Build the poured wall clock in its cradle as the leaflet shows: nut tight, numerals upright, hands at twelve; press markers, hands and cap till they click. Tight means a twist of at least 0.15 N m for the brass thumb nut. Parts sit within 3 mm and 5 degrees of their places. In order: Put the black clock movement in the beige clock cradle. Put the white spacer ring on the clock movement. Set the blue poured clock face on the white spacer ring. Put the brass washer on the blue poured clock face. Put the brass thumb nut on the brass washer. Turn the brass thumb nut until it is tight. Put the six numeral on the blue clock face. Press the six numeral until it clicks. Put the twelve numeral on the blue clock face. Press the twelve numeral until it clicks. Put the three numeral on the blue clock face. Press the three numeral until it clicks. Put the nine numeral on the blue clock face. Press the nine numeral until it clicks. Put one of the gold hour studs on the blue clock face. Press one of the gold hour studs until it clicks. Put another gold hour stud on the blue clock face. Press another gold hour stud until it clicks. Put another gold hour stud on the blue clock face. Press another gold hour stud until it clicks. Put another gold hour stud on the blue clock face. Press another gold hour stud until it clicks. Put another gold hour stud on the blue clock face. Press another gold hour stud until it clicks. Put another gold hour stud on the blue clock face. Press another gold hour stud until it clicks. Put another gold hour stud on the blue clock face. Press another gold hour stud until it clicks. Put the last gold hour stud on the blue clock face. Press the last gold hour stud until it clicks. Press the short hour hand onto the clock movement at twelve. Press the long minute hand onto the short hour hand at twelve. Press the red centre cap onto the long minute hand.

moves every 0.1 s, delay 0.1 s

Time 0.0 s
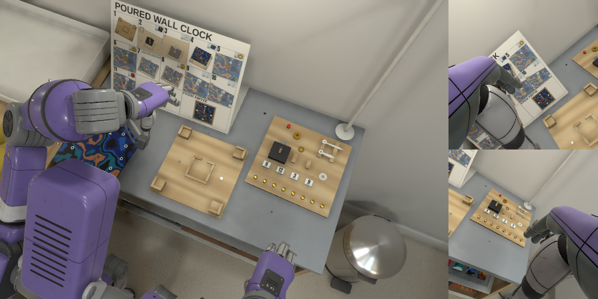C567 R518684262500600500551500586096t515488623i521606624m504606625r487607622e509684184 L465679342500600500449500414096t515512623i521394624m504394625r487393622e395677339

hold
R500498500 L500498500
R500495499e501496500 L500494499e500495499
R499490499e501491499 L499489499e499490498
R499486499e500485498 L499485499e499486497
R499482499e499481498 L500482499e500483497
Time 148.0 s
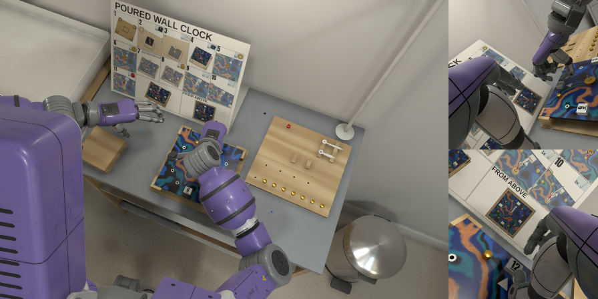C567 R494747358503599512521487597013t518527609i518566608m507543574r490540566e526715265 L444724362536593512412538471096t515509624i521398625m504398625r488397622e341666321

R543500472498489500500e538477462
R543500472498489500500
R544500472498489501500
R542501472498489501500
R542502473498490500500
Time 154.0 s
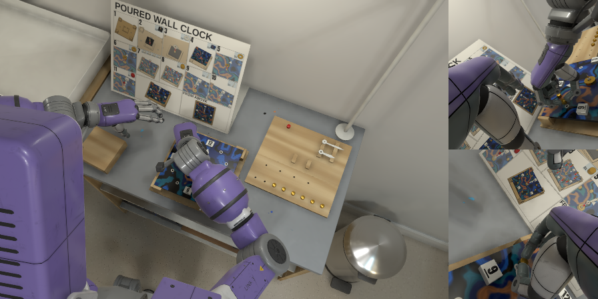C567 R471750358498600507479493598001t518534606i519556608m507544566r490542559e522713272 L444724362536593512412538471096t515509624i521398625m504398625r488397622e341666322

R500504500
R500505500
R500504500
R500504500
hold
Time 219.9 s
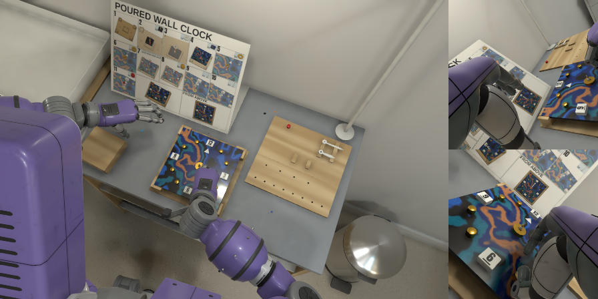C567 R486751326501599514513486598009t516530604i518565608m507544574r490540566e539710245 L444724361536593512412538471096t515509624i521398625m504398625r488397622e341666321

Rt502497504
Rt502497506
Rt502496507
Rt503495507
R501508501t501497504i500499499 L502503503500502499500t500493500i500504500m500505500r500505500
R501501501t501500503i500497499m500500498r500500498 L505506505500505497500t500488500i500509500m500511500r500511500e503516500
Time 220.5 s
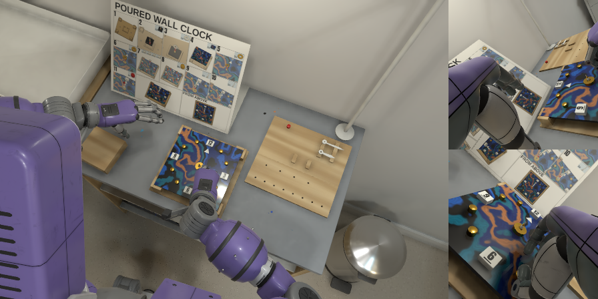C567 R486751326501599514513486598008t517531603i518565608m507544574r490540566e539710245 L444724361536593512412538471095t515508624i521398625m504398625r488397622e341666322

R501496501t501500502m500500497r500500497 L508508506500508495500t500488500i500511500m500512500r500512500
R501493501t501501501m500500497e502496503 L508508505500509494500t500489500i500510500m500512500r500512500
R507487502501502500500t500500501i500501501m500500502r500500502e506491503 L508508505501510493500t500487500i500511500m500512500r500512500
R519481506500504500500i500501501m500500502 L508509505501510493500t500486500i500511500m500512500r500512500
R532483511499505500500 L508509505501509494500t500488500i500510500m500512500r500512500
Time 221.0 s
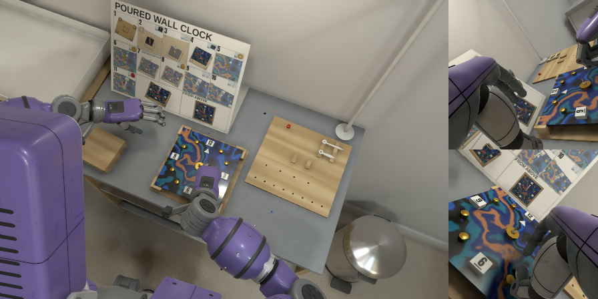C567 R488746327502599514516486598007t518531606i518563608m507543572r490540564e541709246 L448729364546588505413547485058t515489624i521415626m504417626r488416622e344680321

R541492514499506500500m500500501 L508508506501509494500t500490500i500511500m500512500r500512500
R547498515499508501500 L508509505501509494500t500493500i500511500m500505500r500505500
R548499515499508501500 L509509505500509494500t500498500i500506500m500505500r500505500
R548500516499508500500 L509509505500509494500t500501500m500501500r500502500
R548500516499508500500 L508509505501509494500t500500499i500501500m500503500
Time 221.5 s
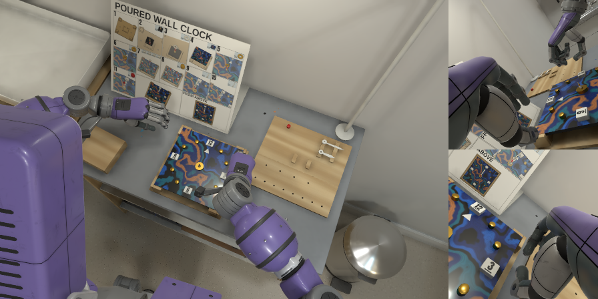C567 R512743334502599511528489595008t517531607i518564608m507543574r490540566e548700244 L453733366557582497418557501033t515477625i521430626m504429626r488429622e353692321

R550500516499508500500e508486500 L508510506501509494500t500498500m500501500
R549500515499508500500 L509509506500509495500t500499500i500502500
R549500516499508501500 L507507504500507496500t500499500
R548500516500508501500 Li500500499
R547500515499508500500
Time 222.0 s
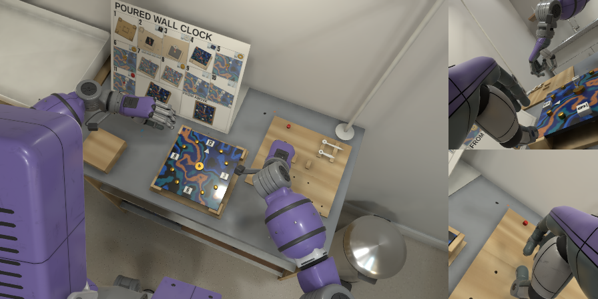C567 R539743343502600508542492590008t517531607i518564608m507543574r490540566e551694245 L458737369563577489425564513030t515476624i521431626m504431626r488430622e367699324

R549500516499508500500 L500500500500500500500i500499500
R549500516499508500500
R549501516499508500500
R545504515500507499500
R539510513500506499500
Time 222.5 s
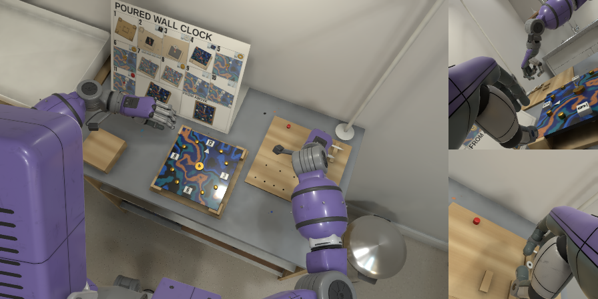C567 R565743352502600505555494583008t517531607i518564608m507543574r490540566e550693252 L458737369563577489425564513030t515476624i521430626m504431626r488430622e368699324

R527517509500504499500
R515523505500503500500
R506520502500502500500e495504507
R501510500500501499500
hold
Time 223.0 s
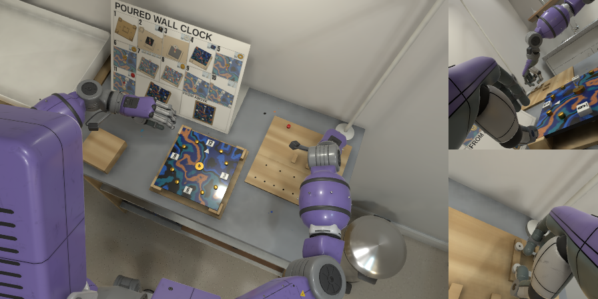C567 R575752355503600505560495580008t517531607i518564608m507543574r490540566e546695259 L458737369563577489425564513030t515476624i521430626m504431626r488430622e367699324

hold
hold
R500505500
R501510499500499500500
R500511499
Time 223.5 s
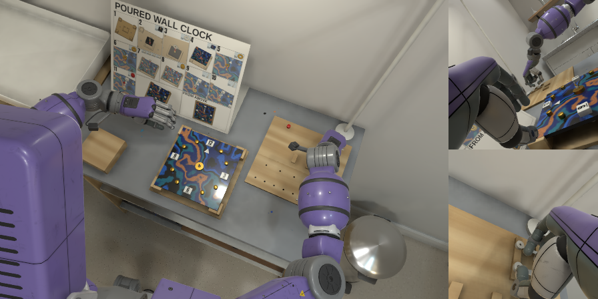C567 R575754355503600505560494580008t517531607i518564608m507543574r490540566e546695259 L458737369563577489425564513030t515476624i521430626m504431626r488430622e368699324

R500508500
R500504501
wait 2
Rt500503500i500497500
Rt500505500i500495500
Ri500495500
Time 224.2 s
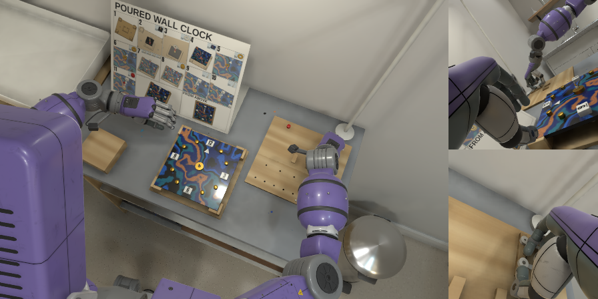C567 R575756355503600505559494580007t517531607i518563608m507543574r490540566e545696260 L458737369563577489425564513030t515476624i521430626m504431626r488430622e368699324

Ri501495500
Rt500498499i500499499
Rt501500498i501497498m500500499r500500499
R500500500t501502498m500500497r500500497
R500496500i501496499
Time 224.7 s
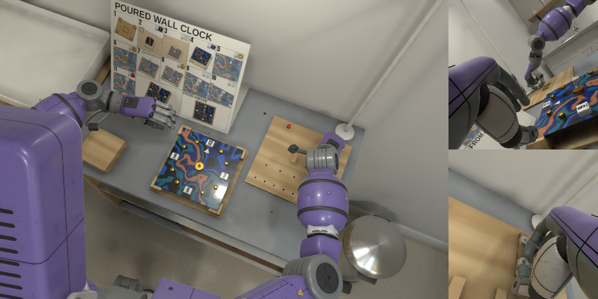C567 R575756355503600505560494580003t517533606i518558608m507543574r490540566e545696260 L458737369563577489425564513030t515476624i521430626m504431626r488430622e368699324

R500492500t500503499m500500497r500500497
R500488500t500504499i500496499m500500497r500500497
R498484500500499500500t500505498i500495498m500500497r500500497
R491474499500494500500t500506497i501494497m500500497r500500497
R481468497500488500500t500506497m500500497r500500497
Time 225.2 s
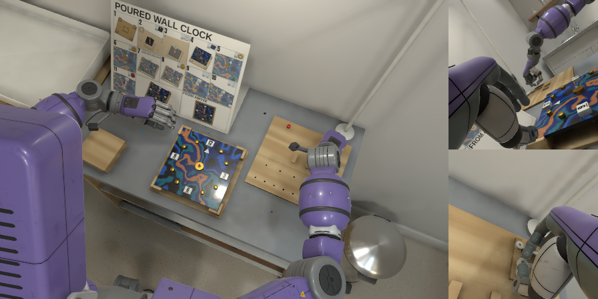C567 R575751355503600505559494580002t518534606i518557608m507543569r490540561e547695259 L458737369563577489425564513030t515476624i521430626m504431626r488430622e368699324

R466477495500483500500m500500497r500501497
R454491493500479500500m500500497
R448499493500476501500e506496486
R445500492499474501500m500501498r499501499
R447500492499474501500
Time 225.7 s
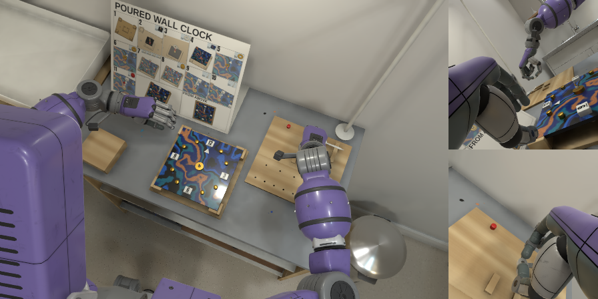C567 R556742352502600506530493595002t518534606i519557608m507544564r490541557e551691251 L458737369563576489425564513030t515476624i521430626m504431626r488430622e368699324

R446501492500473501500
R445501493500473501500r500501499
R446501493500473501500
R446500493500473501500
R446500493500473500500
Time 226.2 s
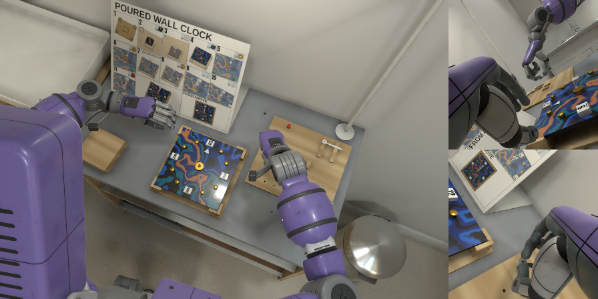C567 R527742348499600506482494598002t518534606i519557608m507544563r490543556e551691249 L458737369563577489425564513030t515476624i521430626m504431626r488430622e368699324

R446500493500474500500e495503514
R446500493500474501500
R446500492499473501500
R447501493499474501500
R456506494500478500500
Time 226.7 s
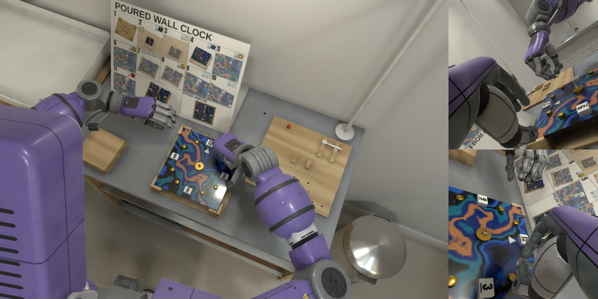C567 R497742344496600505436494577002t518534606i519557608m507544563r490543556e548694257 L458737369563577489425564513030t515476624i521430626m504431626r488430622e367699324

R464510495500482500500
R480508497
R493503499500497501500
hold
R501500500
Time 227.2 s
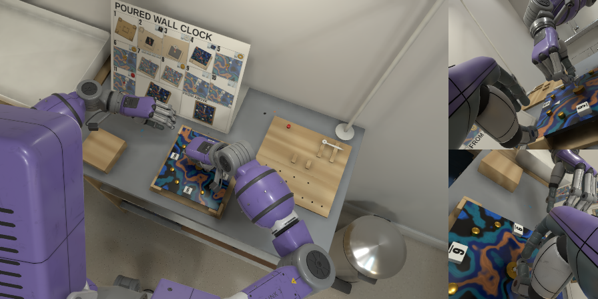C567 R482745342495600504419494558002t518534606i519557608m507545563r490543556e542698264 L458737369563577489425564513030t515476624i521430626m504431626r488430622e367699324

R501500501500502500500t501508496i501492496r500500501
R501501501500508500500t502515492i503486491m500500502r500500502
R501503501500514500500t503521488i504481487m500500501
R500505501500511500500t503522486i505481486r500500501
R500507501i505480486r500500499
